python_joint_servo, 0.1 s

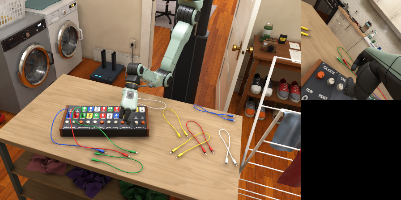R joints 18 28 101 17 -85 -30, 725 -131 94, 19 -11 -97, 95 27 16, 12, tips 22 34 129, 23 79 130, 8 52 89, -14 48 80. Torso joints 600. Base. Camera 1662 220 993, -77 -20 -60, -30 95 6
arm.servo_j([0.311, 0.492, 1.767, 0.297, -1.488, -0.531])
arm.gripper.move(0.012)
arm.move_thumb(0.022, 0.034, 0.129)
arm.move_index(0.023, 0.079, 0.130)
arm.move_middle(0.008, 0.052, 0.089)
arm.move_ring(-0.014, 0.048, 0.080)
torso.move(0.600)
base.move(0.000, 0.000, 0.000)

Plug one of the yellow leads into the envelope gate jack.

arm.servo_j([0.231, 0.507, 1.765, 0.154, -1.541, -0.228])
arm.gripper.move(0.013)
arm.move_thumb(0.023, 0.034, 0.128)
arm.move_middle(0.008, 0.053, 0.090)
